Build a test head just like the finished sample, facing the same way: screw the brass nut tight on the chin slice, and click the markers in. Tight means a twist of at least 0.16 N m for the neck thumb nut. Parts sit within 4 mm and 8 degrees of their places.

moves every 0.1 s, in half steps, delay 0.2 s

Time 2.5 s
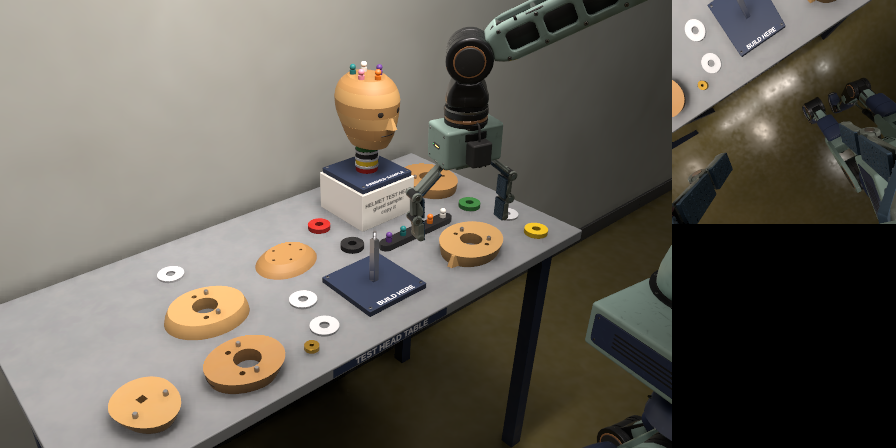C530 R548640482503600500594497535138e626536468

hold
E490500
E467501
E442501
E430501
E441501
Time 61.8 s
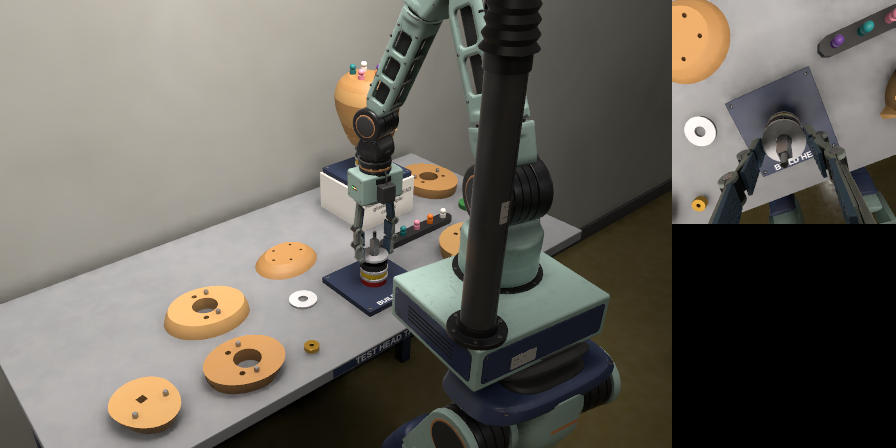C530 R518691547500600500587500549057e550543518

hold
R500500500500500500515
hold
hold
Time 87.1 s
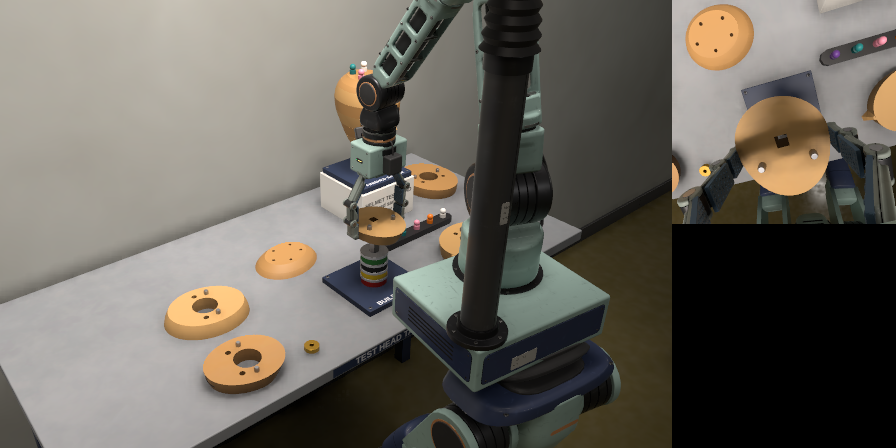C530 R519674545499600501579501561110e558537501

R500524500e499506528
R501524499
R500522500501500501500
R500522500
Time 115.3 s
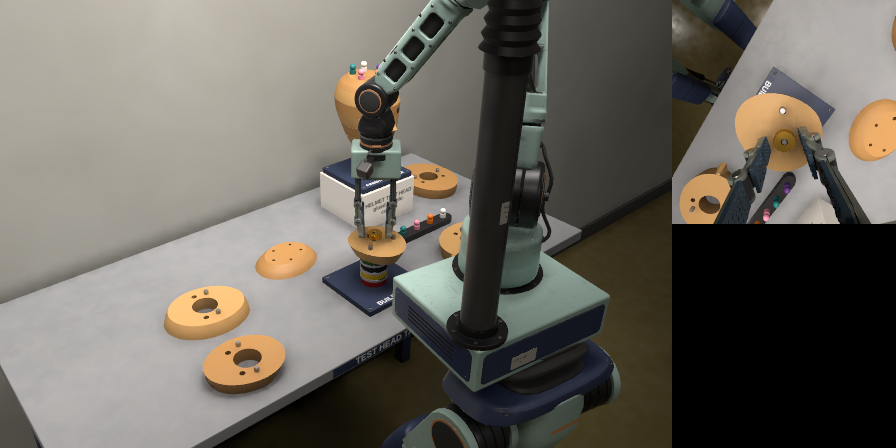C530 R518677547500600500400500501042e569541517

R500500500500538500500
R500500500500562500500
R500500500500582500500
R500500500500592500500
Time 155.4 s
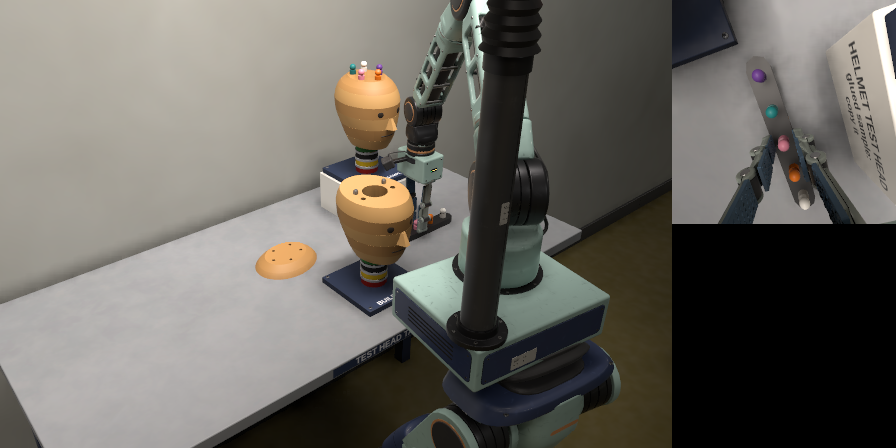C530 R547704599500600500444500583028e563563549

hold
hold
hold
hold
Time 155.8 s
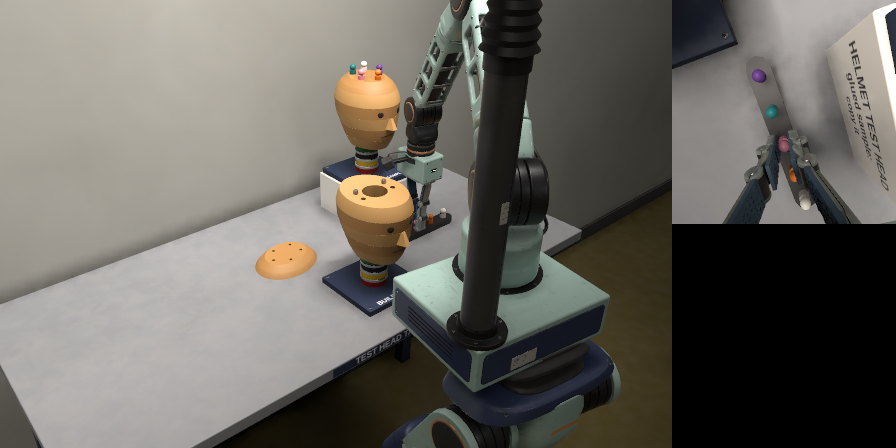C530 R547704599500600500444500583014e563563549

R499474499500502500500
R492448494500506500500
R471436483500524500500
R449438471499544499500
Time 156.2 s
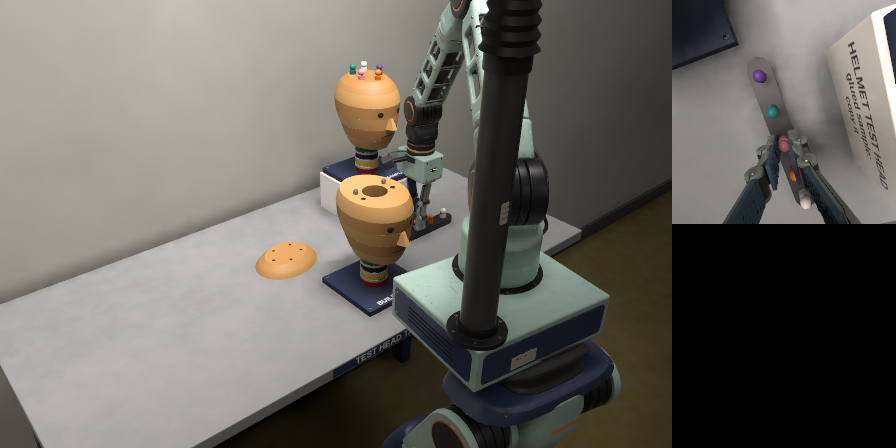C530 R547702599500600500445500583013e563562548

R430448464499558499500
R420462465500564500500
R417472470499566501500
R416480476497566500500
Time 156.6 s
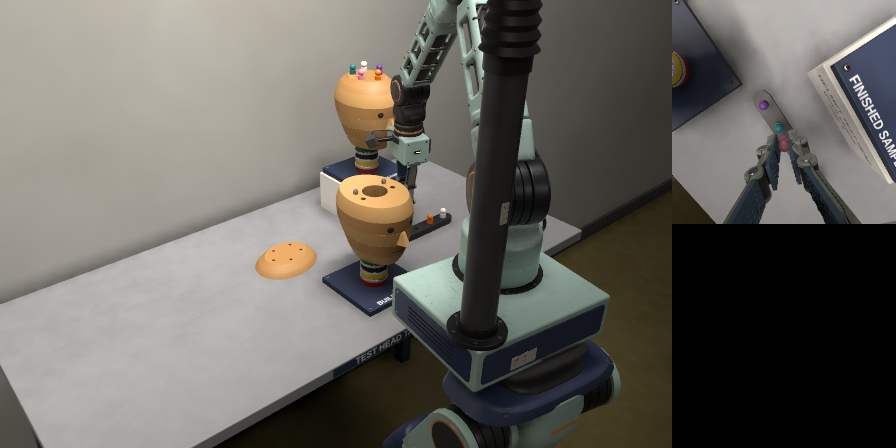C530 R537689594500600501471499596013e556553538

R416484482497568500500
R414490483500570500500
R417494483500568500500
R417498483501568501500
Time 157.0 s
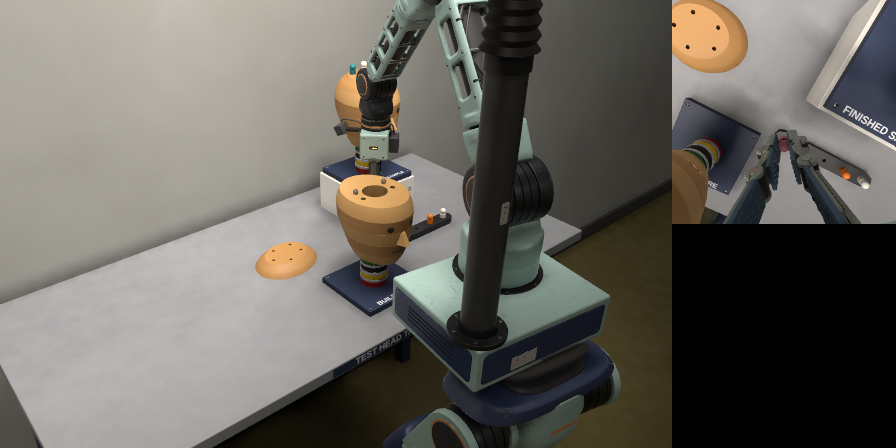C530 R516684588500600500528500596013e542552531

R419502482501566501500
R417506480500568500500
R419510482499568501500
R420516480500568503500
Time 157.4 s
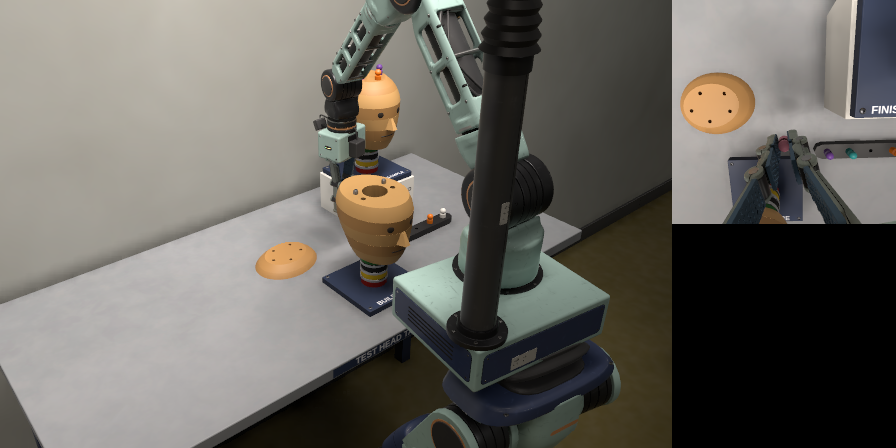C530 R500683584500600500567500574013e533554528

R419520479501568501500
R422524479500566500500
R420530478500568500500
R423532481500568500500
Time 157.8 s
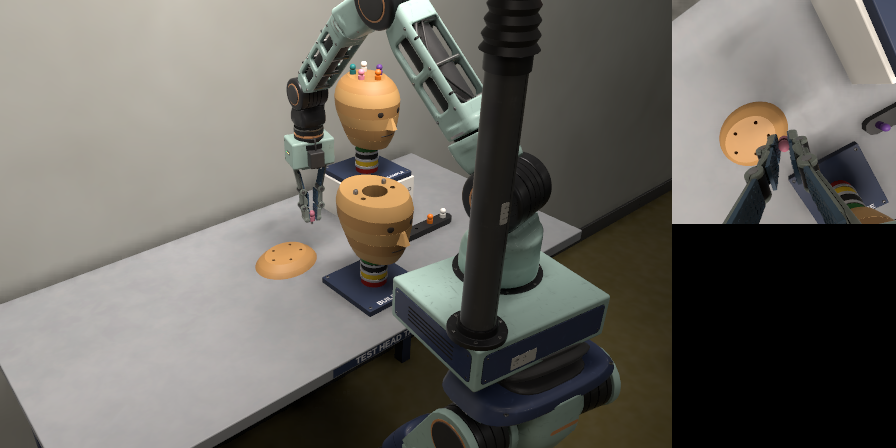C530 R480687579500600500597500525013e517561524

R433528483501558501500
R447520486501544501500
R472510493501526501500
R492504497
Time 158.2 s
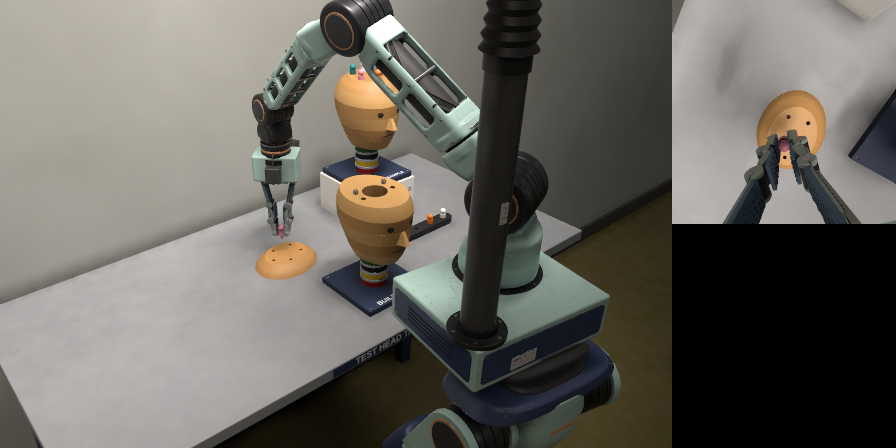C530 R465694575500600500598500479013e505569520

hold
hold
R500518500
R501534499
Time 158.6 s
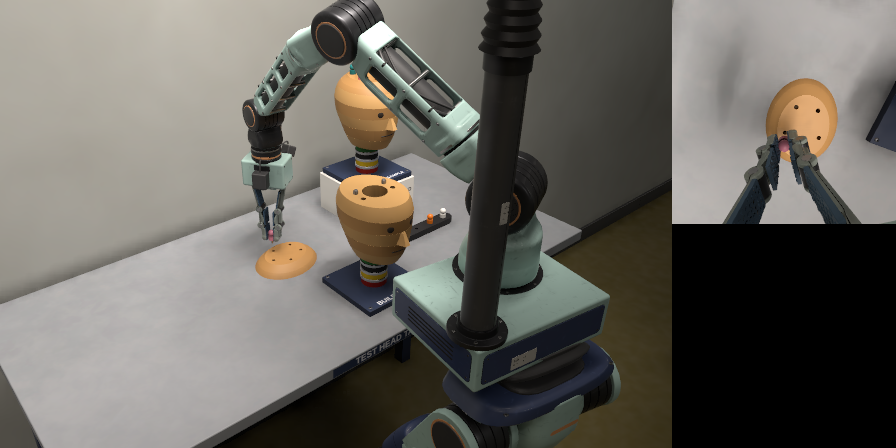C530 R462694574500600500596500472013e504569520

R500532497
R500522497
hold
hold
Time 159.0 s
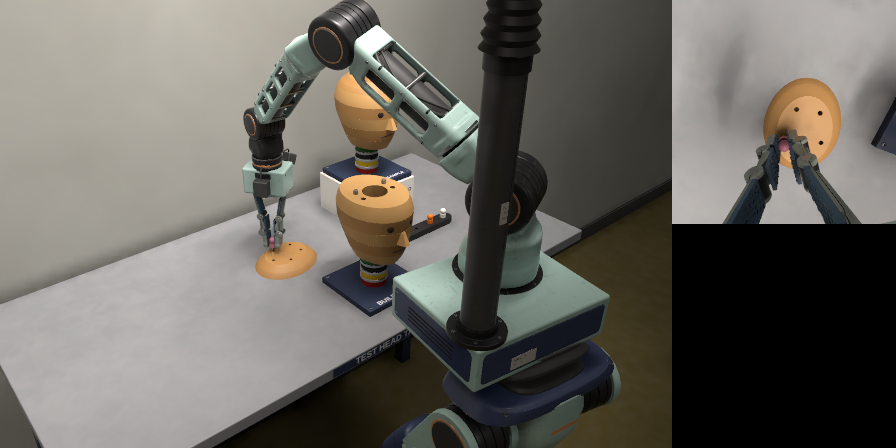C530 R462700574500600500596500472013e503572521

hold
R500516500
R500526500
hold
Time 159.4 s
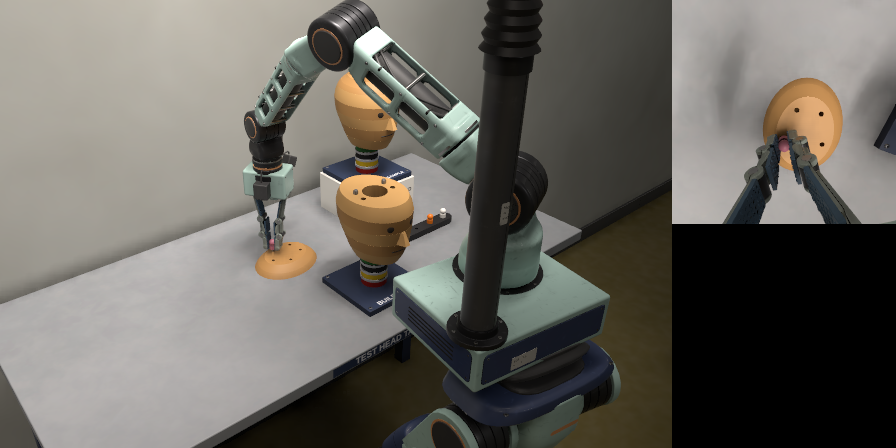C530 R462701574500600501596501472013e503572521

R500516500
hold
hold
R500480500
R501446499
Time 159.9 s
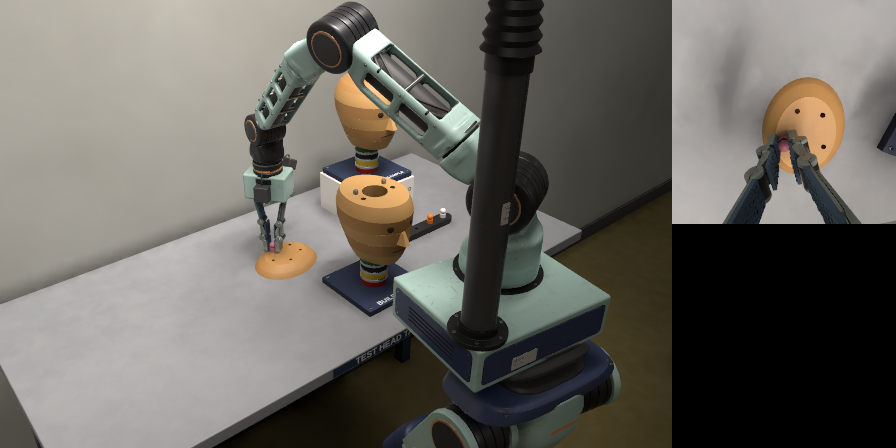C530 R462702574500600500596501472013e502574522

R502410496500492500500
R503392492499482499500
R506388489499470499500
R509390486500460497500e538450471
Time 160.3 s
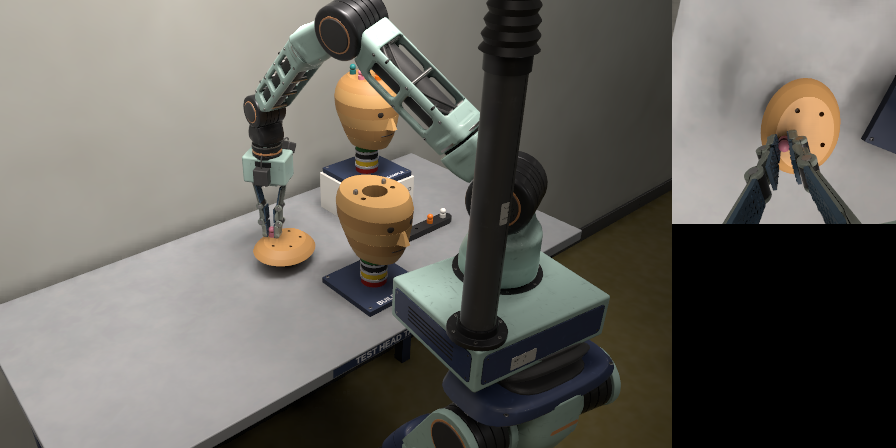C530 R463689573499600501597501476013e506567519

R512390484499454496500e538456471
R512392481499450493500
R517394480500448492500
R524394476500448492500
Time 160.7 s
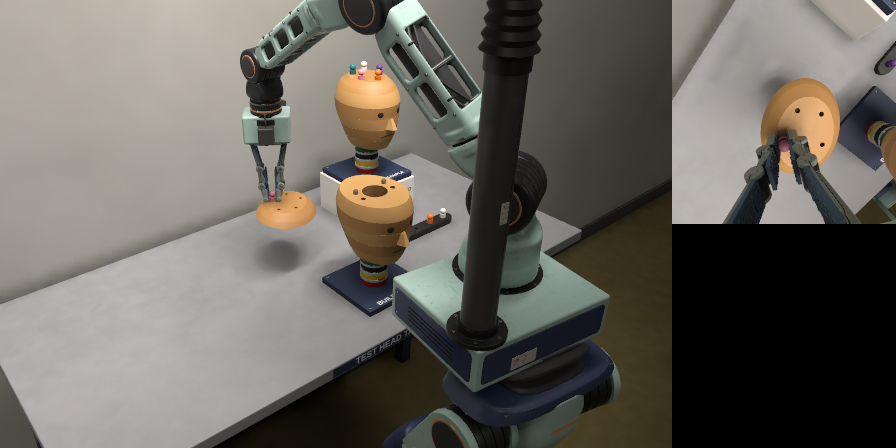C530 R465665570501600500600499507013e515556512

R540404467502448493500
R554416462503448492500
R572434454503450492500
R582450450503454492500
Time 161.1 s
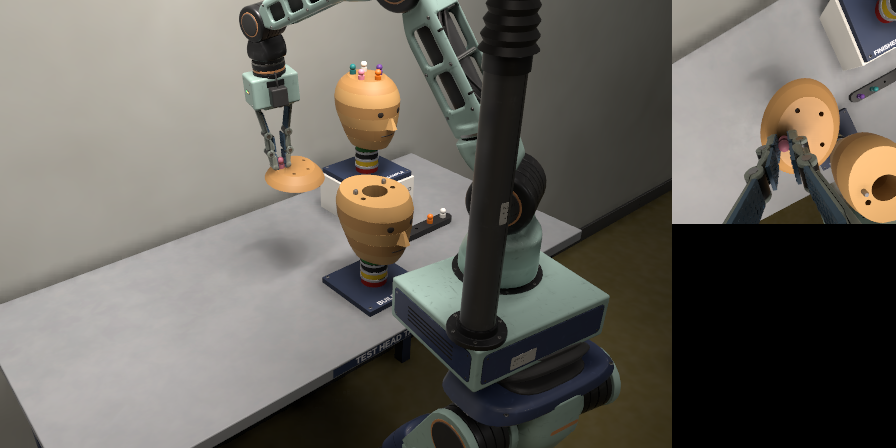C530 R472643564505600504589493545013e527546505

R591470445503458494500
R593486445503460494500
R596506448502462496500
R590520453500466497500
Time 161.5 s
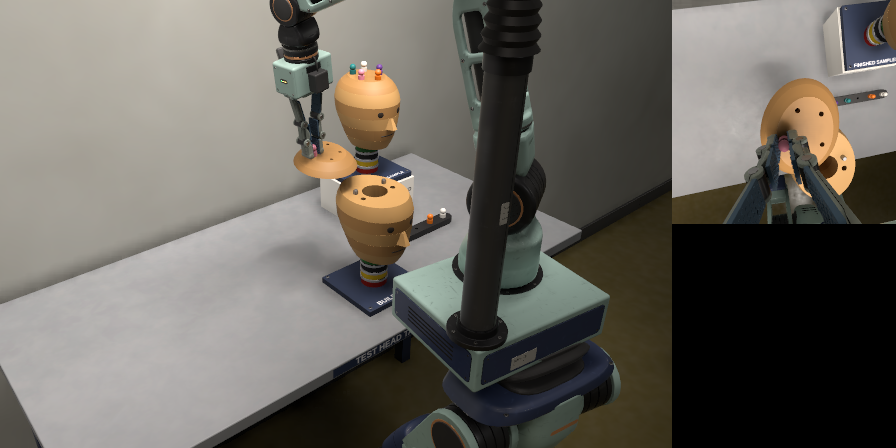C530 R490634553507599510569488572013e547537495

R571528462499474499500
R549526474499482499500
R526516487497490497500
hold
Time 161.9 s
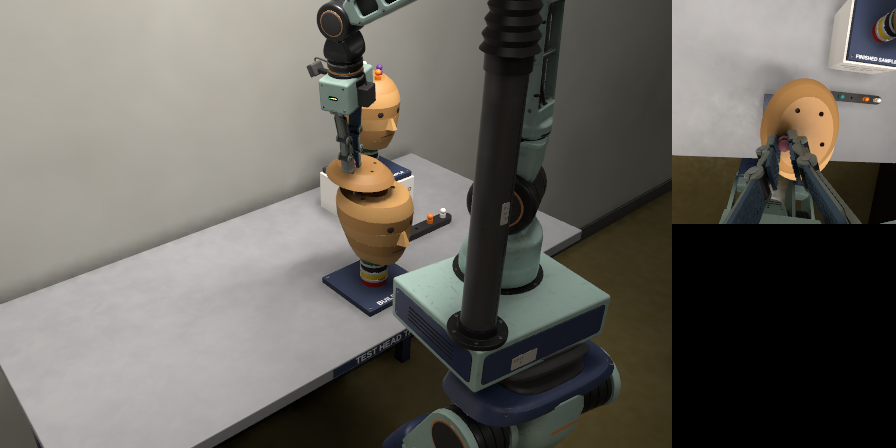C530 R507639544505599512550487585013e566535485

hold
hold
R513504491501500499500
R526510484
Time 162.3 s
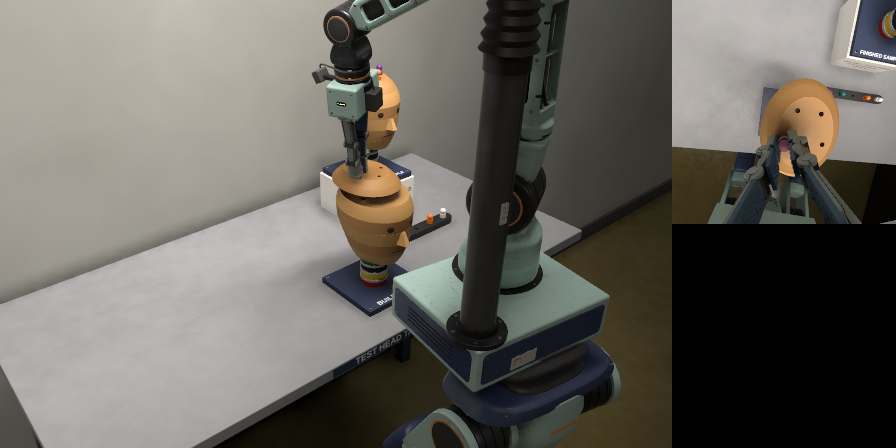C530 R509640543506599511548488587013e568535485

R522514486
R509514495
R500516500
R501516499
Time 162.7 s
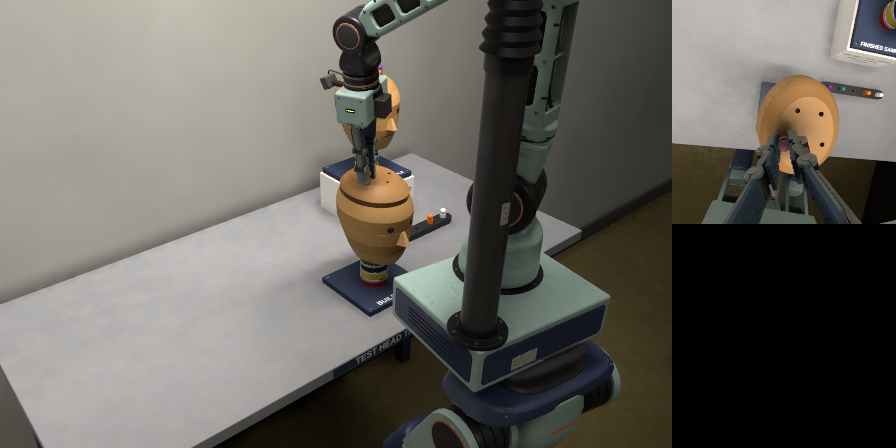C530 R513642540506599512548487587013e571535483

R501508499
hold
hold
R503504503487500506500
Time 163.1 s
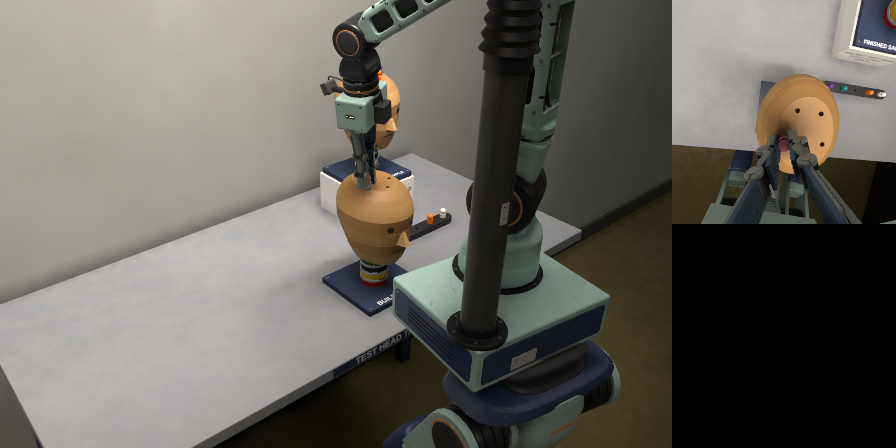C530 R513645540506599511548487587013e570535484

R504506504477500513500
R504506504482500510500
hold
hold
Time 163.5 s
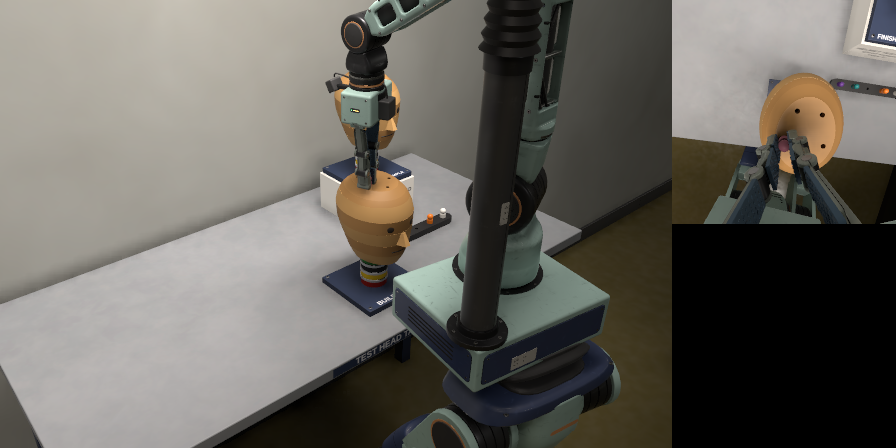C530 R514645541500600501548499588013e569535485

R500502500
R500500500500500500514
hold
hold
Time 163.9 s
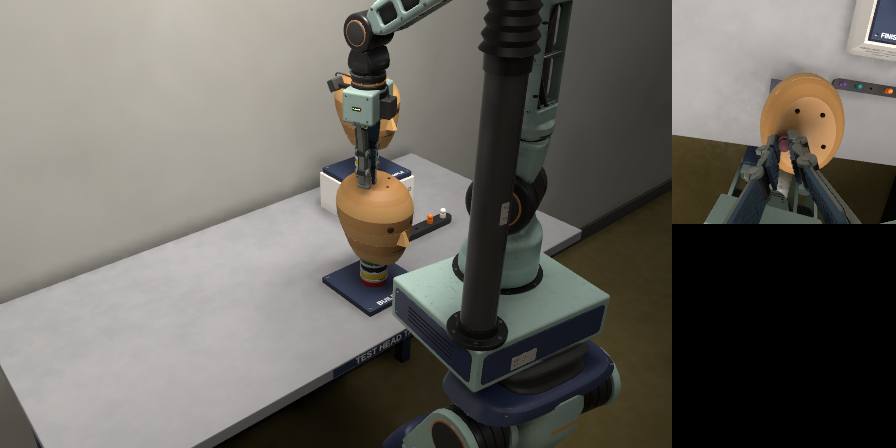C530 R514645541500600500548500588016e569535485

R500498500
hold
hold
hold
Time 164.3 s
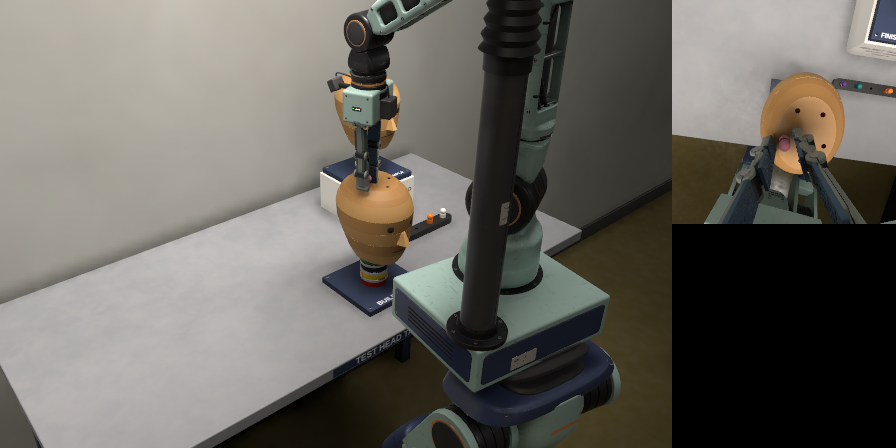C530 R514645541500600501548500588028e569535485

R501472501
R504448504
R517450522500504500500
R533468546499508499500
R552488572497512500500
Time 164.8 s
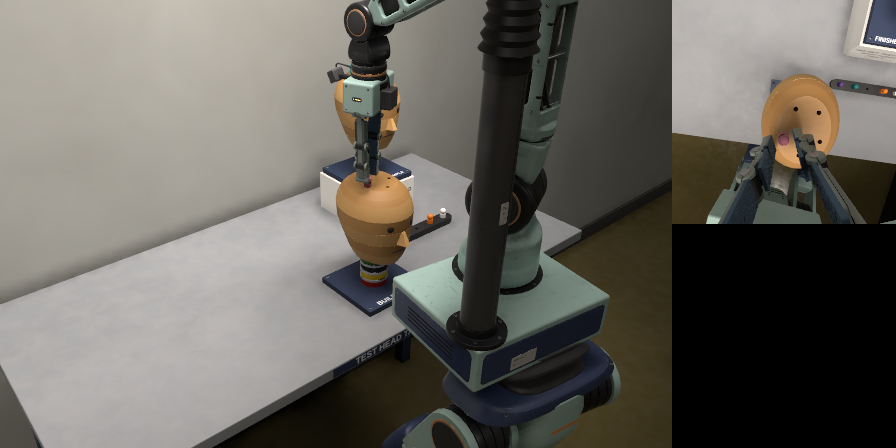C530 R514639541500600501548500588028e572535483

R568504590500514500503
R573526596500516500500
R569544594501516499500
R566560591501516499500
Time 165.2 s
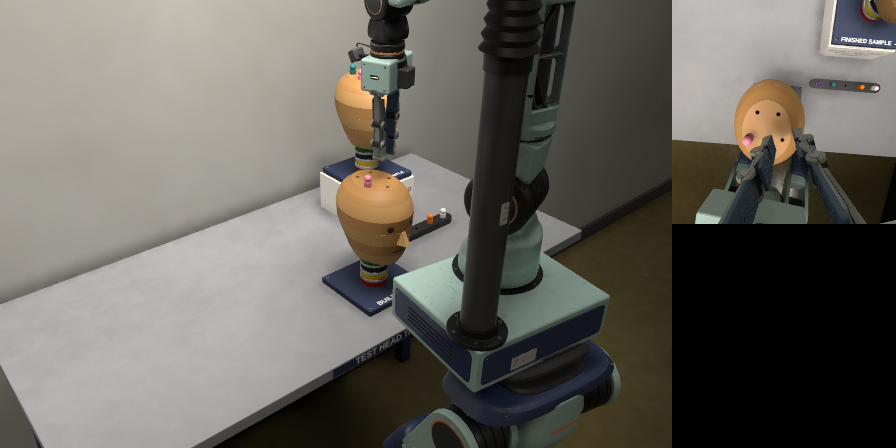C530 R525635556500600500555501584028e569535486

R561570585501516499500
R558582582503516500500
R556588579503516500503e436532590
R553588576504516499500
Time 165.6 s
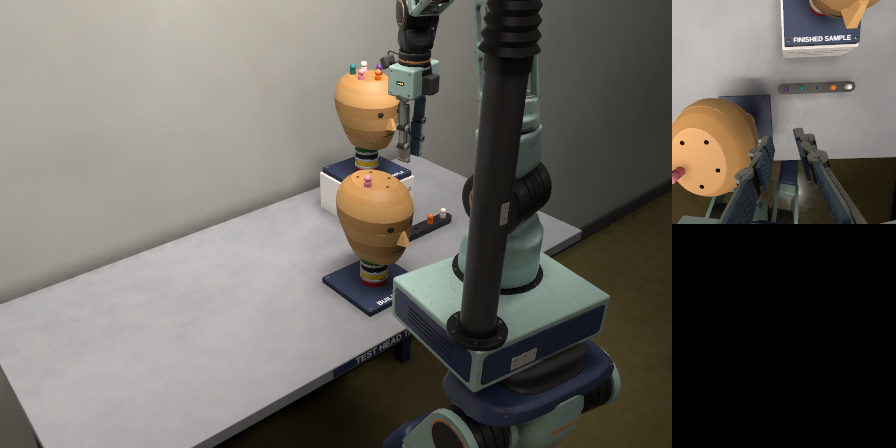C530 R540647575500600499565501576031e555537499

R552594575503516497500
R550596573501516499500
R547594570503516500500
R547594570503516500500
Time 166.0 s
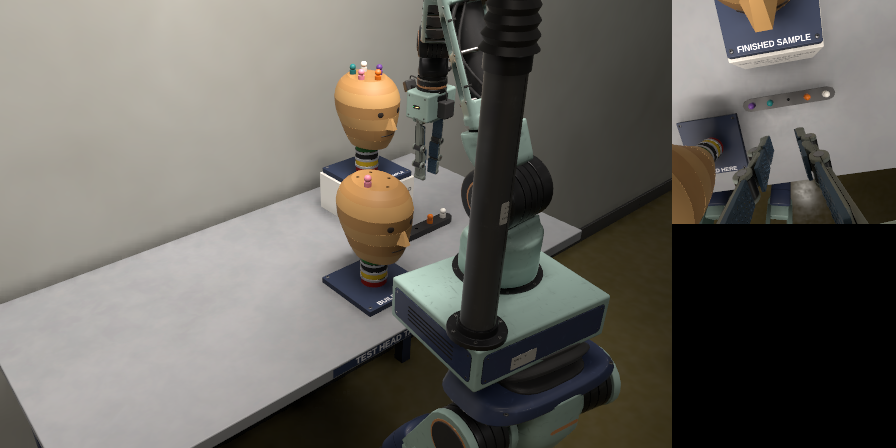C530 R552667592500600499573501568034e544546521

R545590567503514500500
R537576556503512500500
R525556539503508500500
R512530522503504500500
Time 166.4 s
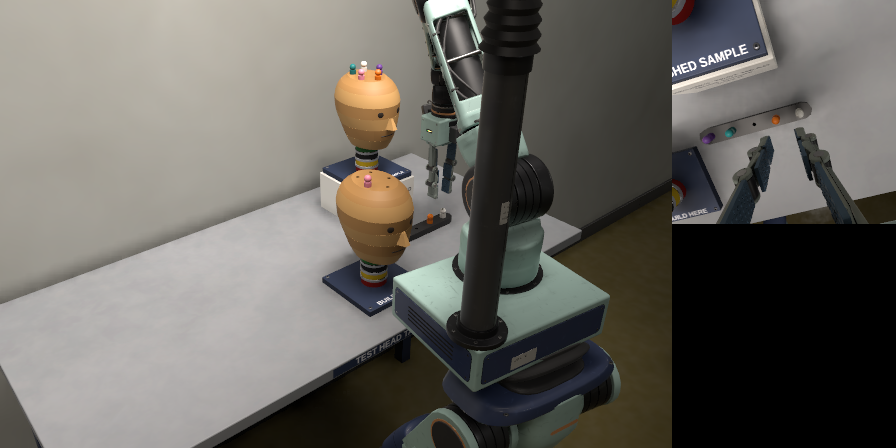C530 R562687607500600499580501559034e543561543

hold
hold
hold
hold
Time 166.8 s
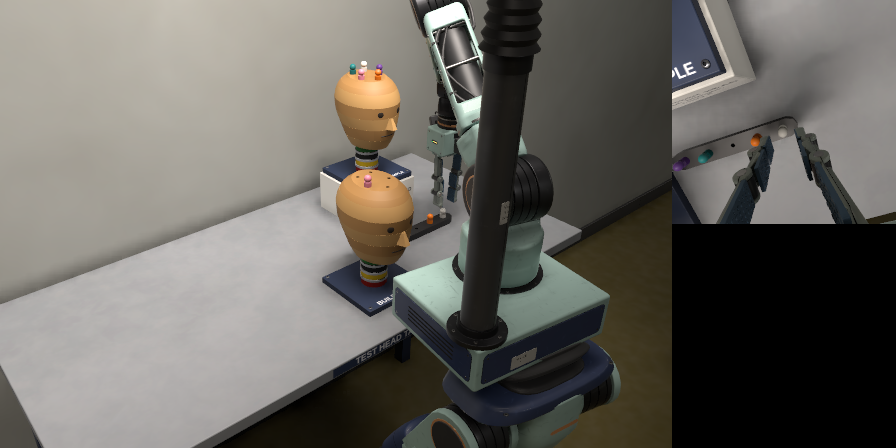C530 R566695613500600499583501556034e545567550

hold
R497518503
R496538504501500499494
R497548503
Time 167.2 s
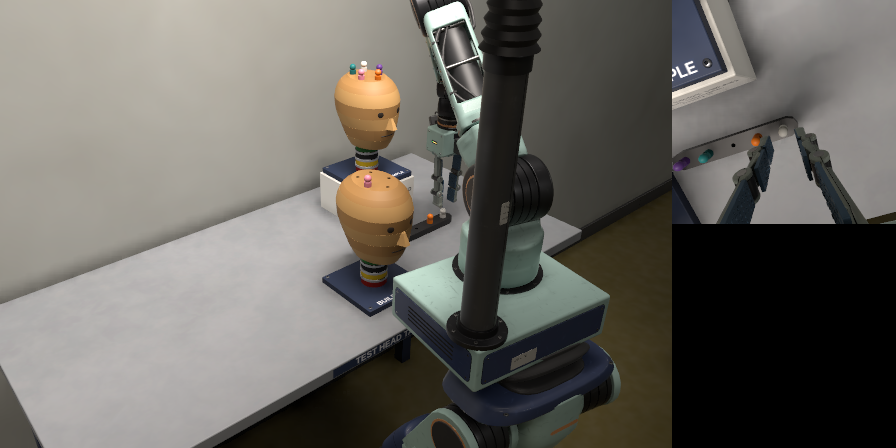C530 R566695613500600500583500556034e545567549

R500542500
R500524500
R500506500
hold
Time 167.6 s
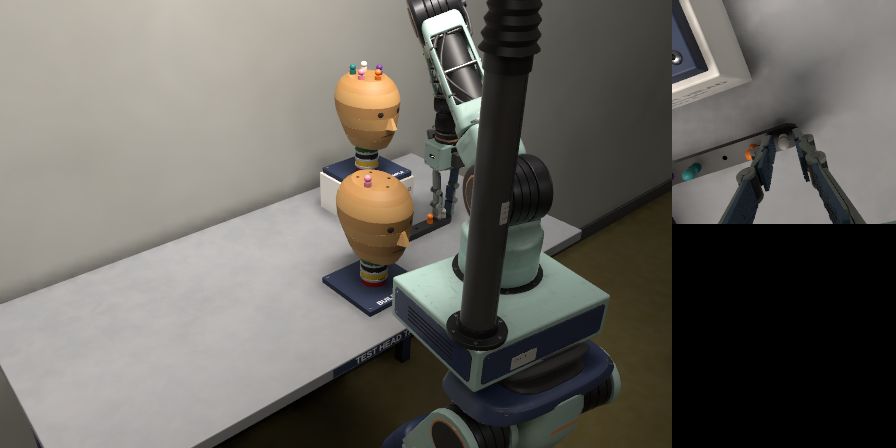C530 R565704613500600500583500556028e545572554

R500500500500500500472
hold
hold
hold
